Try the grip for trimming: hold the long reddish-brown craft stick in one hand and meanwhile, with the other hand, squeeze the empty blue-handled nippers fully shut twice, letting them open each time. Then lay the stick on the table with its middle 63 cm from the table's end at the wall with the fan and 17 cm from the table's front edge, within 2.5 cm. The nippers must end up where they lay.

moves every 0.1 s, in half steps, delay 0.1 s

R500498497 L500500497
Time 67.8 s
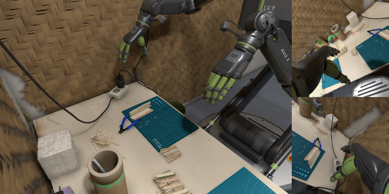C535 R487588454501600500417500444096t515488623i521606624m504606625r487607622l472604602e561546520 L557585377500600499583501556096t515512623i521394624m504394625r487393622l472396602e627588364

Lm500502500
Li498500500m500519499r500511501l500502501
Li496500500m500544485r500542494l502524507
Li495500500m502556462r502564467l506554496
Lm502543456r503553448l507562468
Li498500500m502519467r502525453l504539454
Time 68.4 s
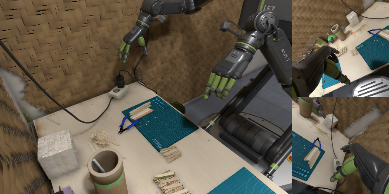C535 R487588454501600500417500444096t515488623i521606624m504606625r487607622l472604602e561546520 L557585377500600499583501556077t515512623i517395624m505446601r488448604l476435606e627588364

Lr501504475l501512464
Lm500501494l501500483
Lm500500496r500500497l501500495
Rm500498500 Ll501500496
Ri498500500m500481499r500489501l500498501 Ll500500498
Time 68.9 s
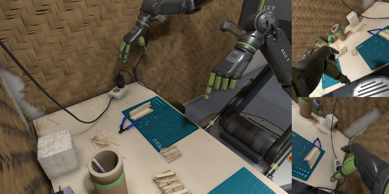C535 R487588454501600500417500444096t515488623i521606624m504606625r487607622l472604602e561546520 L557585377500600499583501556072t515512623i516395624m506456576r490460567l479461561e628588364

Ri496500500m500456485r500458494l502476507
Ri495500500m502444462r502436467l506446496
Rm502457456r503447447l507438468
Ri498500500m502481467r502476454l504461454
Rr501496475l502487462
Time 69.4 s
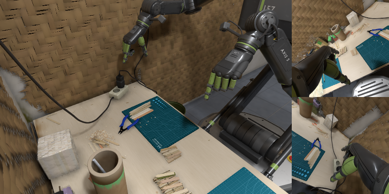C535 R487588454501600500417500444072t515488623i516604624m506545586r490540582l478542588e561546520 L557585377500600499583501556072t515512623i516395624m506456575r490460566l478461560e628588364

Rm500499493l500501484
Rt500501500i499499500m500500496r500500496l501500495 Lt500499500i500501500
R501506496500510500500t500511501i499489501l501500497 L501504496500510500500t500488501i499511501e500500477
R506516489502526501500t500512501 L503510490500524500500e508502446
R510526483500536503500t500514499i500485496l500500499 L506520482502534501500t500487500i500515496e525502434
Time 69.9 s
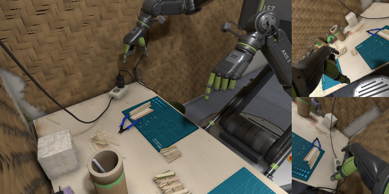C535 R487589453501600500414500449063t515494624i515598625m506544575r490540566l479539560e561546519 L558586377500600499586501552062t515506624i515401625m506456575r490460566l478461560e628589362

R512536477500538503500t500512494i500487489 L508528476502538501500t500489494i500514489
R515544474500538503500t500513486i501486483 L509532474502538501500t500487487i501515483
R516546472502540504500t500511484i501489486 L508534473502538501500t501488484i501511487
R516544472502540504500t501510488i502490493 L508534473502538501500t501490487i502510493e550494450
R514544471500538503500t501512494i501490499 L508532473502538501500t501488493i501510498e549492455
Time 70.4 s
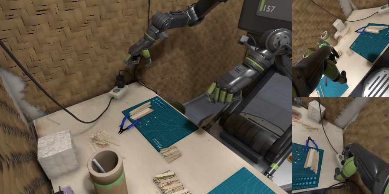C535 R491600447498600501402498483031t516514610i516577608m506544575r490540566l479539560e563558512 L559594371499600500598501519031t516486611i516423608m506456575r490460566l478461560e638589345

R513544472500538503500t501510498i501488500 L508532473502536501500t500490498i501511500e544486448
R515544474500538503500t501511499i500495500 L509534472502536501500t501489499i500505500
R515544474502538504500i501495500 L509534472502538501500t501495500i500501500
R515546474503538502500t501505500i501497500 L509534472502538501500t500502499i500502499m500500499r500499499
R516546472502538501500t500499500i500499499 L508534473502536501500t500503500i500502500m500500499r500499500
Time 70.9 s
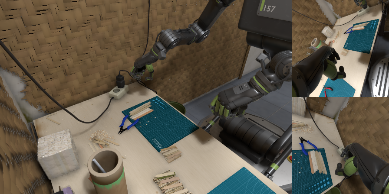C535 R495612440495600503402495518011t517529606i517566608m506544575r490540566l478539560e568575497 L562603364498600500599502484013t517472606i517433608m506456575r490460566l478461560e649584331

R516546472500540503500t500497499i501496498m500500499l500500499 L508532473502536501500t500499500m500501500
R516544472500540503500t500501500i500499500m500500499l501500500 L508532473502536501500m500500501
R515544474500538503500t500501499i500497499 L509534472502538501500t500496500i500501500
R515544474502538504500t500506498i500495498m500500497r500500497l501501498 L508534473502538501500t500498499i501504498m500500499r500500499
R516546472503538502500t500501500i500499500m500500501r500500501l500501500 L508532473502536501500t500499500i500501500m500499500r500501500
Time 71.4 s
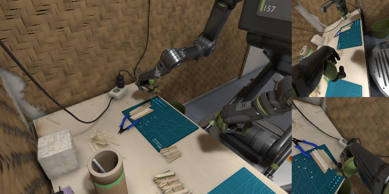C535 R499625433494600505415493552009t517529606i518562607m506544574r490540566l479539560e573585477 L564612357498600502587502451011t517472606i517435608m506457574r490459566l478461560e654576317

R515544474502538501500t501504499i501497499m500500499r500500499l500500499 L508532476502536501500t500497499i500504499m500500499r500500499l500500499
R512540477500538503500t500499502i499503502m500500502r500500502l500499501 L508530476499538502500t500500501i499499501m500500501r500500501l501500500
R510534480500538503500e499508442 L507524480499538502500i500499500
R509526484500538503500e494504445 L504518485502536501500
R504514491500528503500m500500501 L502510491502528501500
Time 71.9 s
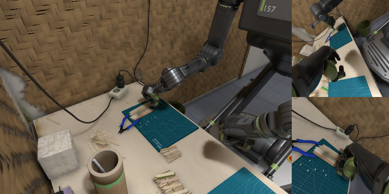C535 R503635427494600508438490578007t517531606i518563608m506544574r490540566l479539559e575590459 L566620351498600502566503425009t517471607i518436608m506457574r490460566l479461559e653570308

R502504497500514500500
hold
hold
R500502500
R500510500
R500522500
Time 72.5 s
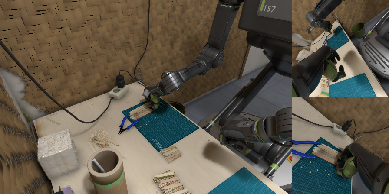C535 R504637426495599509446490584008t517531607i518563608m506543574r490540566l479539559e575590454 L566621350497600503559504419010t517471607i518436608m506457575r490460567l479461560e651569307

R500534500500498500500
R497538500
R500532500
R500524500
R500516500 L500500500
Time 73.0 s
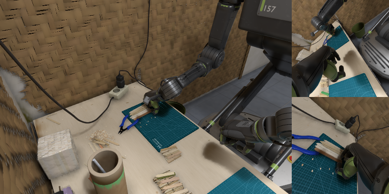C535 R504645426495599509446490583008t517531607i518563608m506543574r490540566l479539559e575590453 L566621350498600503559504419010t517471607i518436608m506457575r490460567l479461560e651569307

R500510500
R500504500
hold
R500502500
hold
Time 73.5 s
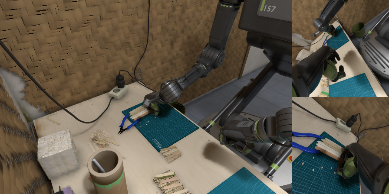C535 R504647426494599509446489583007t517531607i518563607m506543574r490540566l479539559e575590453 L566621350497600503559504419010t517471607i518436608m506457575r490460567l479461560e651569307

hold
R502502497498504499500
R506502492497508498500
R510504487495510496500
R510506487495512496500
R511506488495512496500i500500501
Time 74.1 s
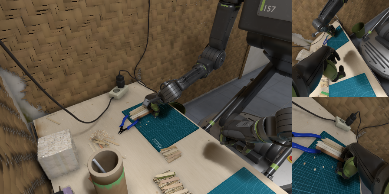C535 R504647425495600507450492586008t517531607i518563607m506543574r490540566l479539559e575590451 L566621350497600503559504419010t517471607i518436608m506457575r490460567l479461560e651569307

R510506490495510496500
R508506493498506496500
hold
Ri499500502
hold
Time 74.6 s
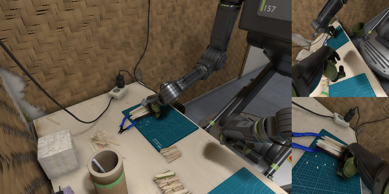C535 R506648423497600505456494590008t517530607i518563607m506543574r490540566l479539559e575590447 L566621350497600503559504419010t517471607i518436608m506457575r490460567l479461560e651569307

hold
hold
Ri499501503
hold
hold
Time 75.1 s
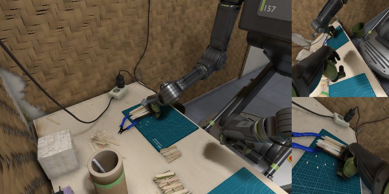C535 R506648423497600505456494590008t517530607i518563607m506543574r490540566l479539559e575590447 L566621350497600503559504419010t517471607i518436608m506457575r490460567l479461560e651569307

hold
Ri499502502
hold
hold
hold
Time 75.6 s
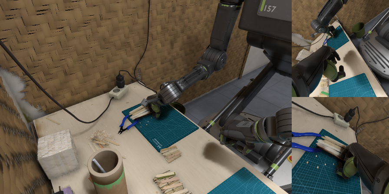C535 R506647423497600505456494590008t517531607i518563608m506543574r490540566l479539559e575590447 L566621350497600503559504419010t517471607i518436608m506457575r490460567l479461560e651569307

hold
hold
hold
Ri499502501
hold
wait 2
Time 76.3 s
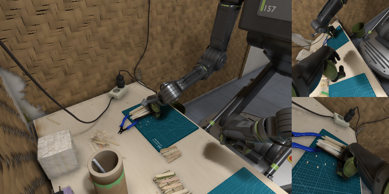C535 R506648422497600505456494590008t517531607i518563608m506543574r490540566l479539559e575590447 L566621350497600503559504419010t517471607i518436608m506457575r490460567l479461560e651569307

hold
hold
hold
hold
hold
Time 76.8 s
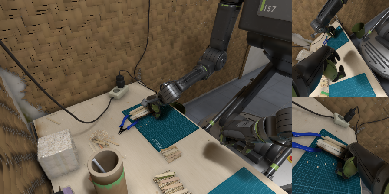C535 R506648422497600505456494590008t517531607i518563607m506543574r490540566l479539559e575590447 L566621350497600503559504419010t517471607i518436608m506457575r490460567l479461560e651569307

hold
hold
hold
hold
hold
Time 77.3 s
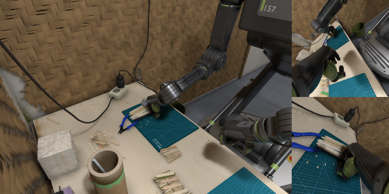C535 R506648422497600505456494590008t517531607i518563607m506543574r490540566l479539559e575590447 L566621350497600503559504419010t517471607i518436608m506457575r490460567l479461560e651569307

hold
Ri499501502
hold
hold
hold
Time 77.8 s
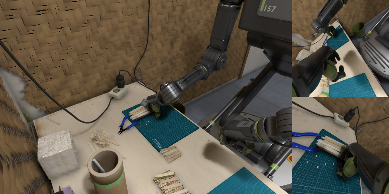C535 R506648423497600505456494590008t517530607i518563607m506543574r490540566l479539559e575590447 L566621350497600503559504419010t517471607i518436608m506457575r490460567l479461560e651569307

Ri499501503
hold
hold
hold
hold
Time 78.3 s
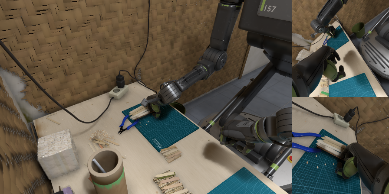C535 R506647423497600505456494590008t517530607i518563608m506543574r490540566l479539559e575590447 L566621350497600503559504419010t517471607i518436608m506457575r490460567l479461560e651569307

hold
hold
hold
hold
hold
